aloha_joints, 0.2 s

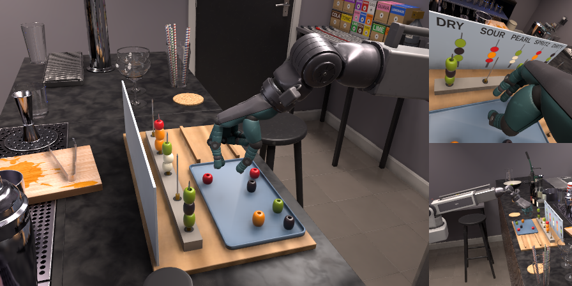R joints 20 98 122 -15 -61 43, 723 -260 111, 18 12 -98, 56 -83 1, 25, tips 15 28 122, 24 67 123, 6 67 123, -9 32 79, -18 32 70. Torso joints 699. Base. Camera 1088 220 471, -50 -73 -47, -84 55 4
[0.341, 1.710, 0.122, -0.253, -1.071, 0.755, 0.26, 0.015, 0.028, 0.122, 0.024, 0.067, 0.123, 0.006, 0.067, 0.123, -0.009, 0.032, 0.079, -0.018, 0.032, 0.070, 0.699, 0.000, 0.000, 0.000]

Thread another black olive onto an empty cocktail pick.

[0.404, 1.686, 0.076, -0.178, -1.019, 0.701, 0.26, 0.015, 0.028, 0.122, 0.024, 0.067, 0.123, 0.006, 0.068, 0.123, -0.009, 0.032, 0.078, -0.018, 0.032, 0.071, 0.699, 0.000, 0.000, 0.000]
